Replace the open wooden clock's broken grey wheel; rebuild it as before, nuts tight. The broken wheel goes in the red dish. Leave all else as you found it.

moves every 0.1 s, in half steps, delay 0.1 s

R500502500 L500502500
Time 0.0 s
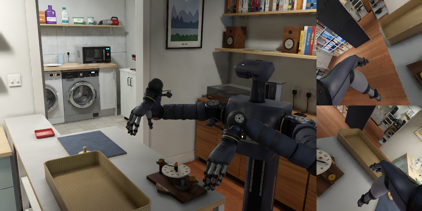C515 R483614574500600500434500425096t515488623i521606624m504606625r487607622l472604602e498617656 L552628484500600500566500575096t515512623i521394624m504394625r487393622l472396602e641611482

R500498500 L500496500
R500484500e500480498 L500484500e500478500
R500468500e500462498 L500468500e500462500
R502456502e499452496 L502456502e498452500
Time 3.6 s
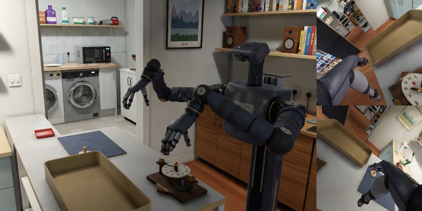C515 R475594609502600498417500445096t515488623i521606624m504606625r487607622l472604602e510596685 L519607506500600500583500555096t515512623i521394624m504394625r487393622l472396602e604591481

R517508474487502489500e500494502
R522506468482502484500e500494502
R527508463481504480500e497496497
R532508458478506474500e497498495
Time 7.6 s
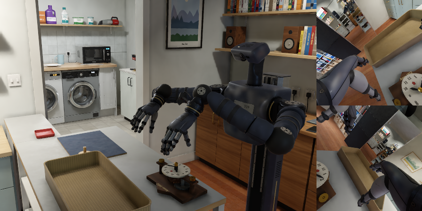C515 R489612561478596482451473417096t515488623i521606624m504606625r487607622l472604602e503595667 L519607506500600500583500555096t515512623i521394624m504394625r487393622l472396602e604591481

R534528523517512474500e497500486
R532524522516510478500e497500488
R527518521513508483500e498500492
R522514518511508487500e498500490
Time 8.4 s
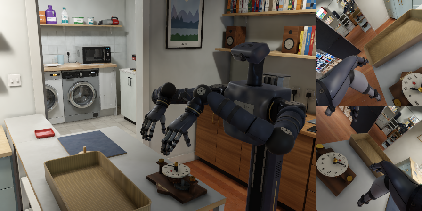C515 R500619569500600499439499421096t515488623i521606624m504606625r487607622l472604602e502596665 L519607506500600500583500555096t515512623i521394624m504394625r487393622l472396602e604591481

hold
R500502500
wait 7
Ri499500500m500490500r500497501
Ri497500500m500466493r500476499l501488505
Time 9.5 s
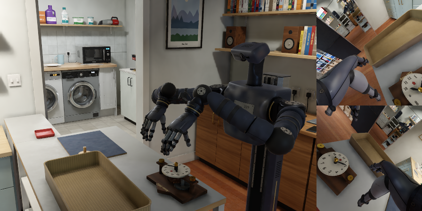C515 R500619569500600500439500421096t515488623i521606624m504606625r487607622l472604602e502596665 L519607506500600500583500555096t515512623i521394624m504394625r487393622l472396602e604591481

Ri495500500m501446471r501442481l505457504
Ri495500500m502453457r502442455l507438480
Rm501476463r503465451l505452456
Rl502481460
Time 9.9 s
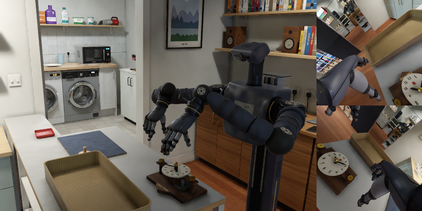C515 R500619569500600500439500421073t515488623i516605624m505547589r489543589l478546594e502596665 L519607506500600500583500555096t515512623i521394624m504394625r487393622l472396602e604591481

Rm501498493l501499477
Rm501499495l501500495
Rr500501496l500501496
Rm500500498r500500498l500500498 Lt509495502i500496498m500499500
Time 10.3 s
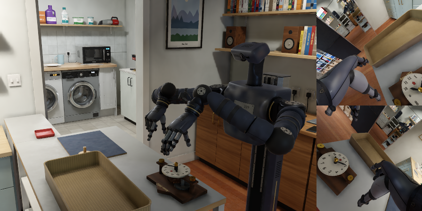C515 R500619569500600500439500421072t515488623i515605624m506543575r490539570l479538562e502596665 L519607506500600500583500555096t515512623i521394624m504394625r487393622l472396602e604591481

Rr500500498 Lt540471500i502488494m500489498r500496499l500499500
Rr500500499l500500499 Lt558440485i504472483m500473493r498485494l497496497
Lt545417464i505465474m500466486r497477489l493488491
Lt503415454i504473477m500473485r496475484l490483485
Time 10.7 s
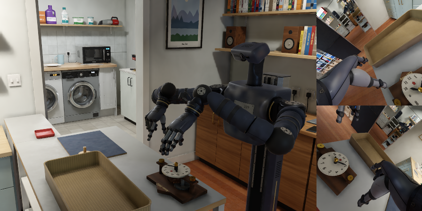C515 R500619569500600500439500421072t515488623i515605624m506543574r490540567l479539560e502596665 L519607506500600500583500555080t568470617i524376615m504373621r486382618l471395602e604591481

Lt481443466i502488487m500485489l492487488
Lt483476486m500491492r498491493l495492491
Lt490494498i498503503m500498498l498497497
Lt496508507i493526519m500524513r500513509l499500500
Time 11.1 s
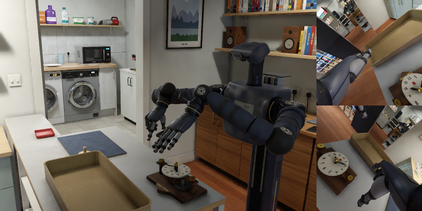C515 R500619569500600500439500421072t515488623i515605624m506543574r490540567l478539559e502596665 L519607506500600500583500555029t561400576i526360602m504350606r483361603l461380589e604591481

Lt491522512i491558526m500577514r503559516l503530516
Lt482536510i494574517m502598476r506591488l511568507
Lt471543498i498555503m502570456r506576455l516575474
Lt474534494m502526462r503536453l510546458
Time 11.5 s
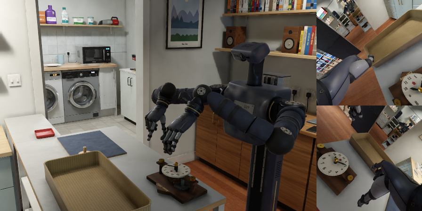C515 R500619569500600500439500421072t515488623i515605624m506543574r490540567l478539559e502596665 L519607506500600500583500555000t544427588i516432629m505446603r489443607l470434602e604591481

Lt484519494i500510498r501507476
Lt493507498i500504499m501501493r501501493l502500488
Lt498502498r500500495l501500495
Lt498502499m500500497r500499496
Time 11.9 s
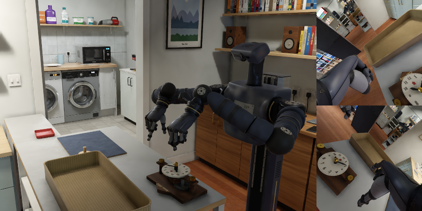C515 R500619569500600500439500421072t515488623i515605624m506543574r490540567l478539559e502596665 L519607506500600500583500555000t524454582i517449625m506456576r490461570l477461562e604591481

R503504497t500506502i500488502 L503506503500506502500i500503499
R508508490t500512502i500483502 L507512511501518506500t499501499
R514510482500498500500t500511501i500485501 L512520516503532512500t499501499
R518510478500496500500t500511500i500489500 L513526522503540514500
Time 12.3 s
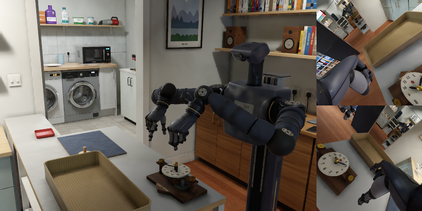C515 R501619568500600500439500421056t515497625i515591626m506543574r490540567l478539559e502597663 L519608507497600501588502547000t522456581i517452625m506456574r490460566l478462560e608594479

R519512473t500509500i500489500 L515528523504544516500t499500499
R522516468500496500500t500510500i500491500 L514528524504546516500
R525518464t500510500i500496500 L514528524502546516500
R526518461500496500500t500509500i500498500 L514528524504546516500
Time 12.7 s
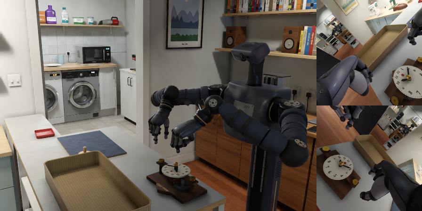C515 R506622561500600500441500419037t515509625i515579626m506543574r490540567l478539559e501599655 L522614513487599506598512515000t521456580i517452624m506456574r490460566l478462560e618603476

R528518459500494500500t500499500i500495500m500500499r500500499 L514528524504546516500
R530518458500494502500t500498500i500499500m499500500 L514528524504546518500
R530518460500496500500t500500499i500499500m499500500 L514530524504546518500
R528518461500496500500t500507499i501496499m500500499r500501499 L514530524504546516500
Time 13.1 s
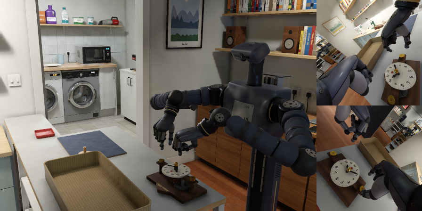C515 R512626552500600500445500417033t515511625i515576626m506543574r490540566l478539559e501601645 L524620518477596514595525481000t521456580i517452624m506456574r490460566l478462560e627610475

R526518461500496500500t500504500i500501500m501500500r500501500 L514530524504546516500
R527518463500496500500 L512528524504546516500
R524516468500496500500m500500501r500500501 L511528522502546516500
R519512473500496500500 L512528524502546516500
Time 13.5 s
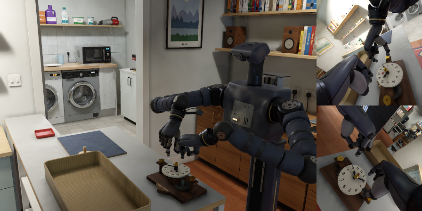C515 R518629544500600501447501415029t515516625i515577626m507543574r490541566l478539559e502603636 L527625524473593525579536451000t521456580i517452624m506456574r490460566l478462560e630617477

R516510480 L511528522503544514500
R513510483498498500500 L508524519503538512500
R508508488 L507518515502528510500e489512507
R505504495e499494496
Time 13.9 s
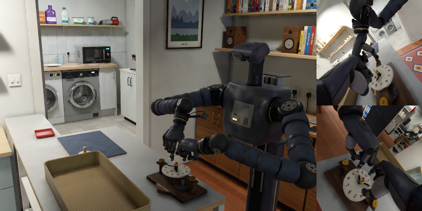C515 R521631539500600500449500414030t515516625i515577626m506543574r490540566l478539559e503604632 L529630529473589536557545431000t521456580i517452624m506456574r490460566l478462560e628622479

Re499488496
hold
hold
hold
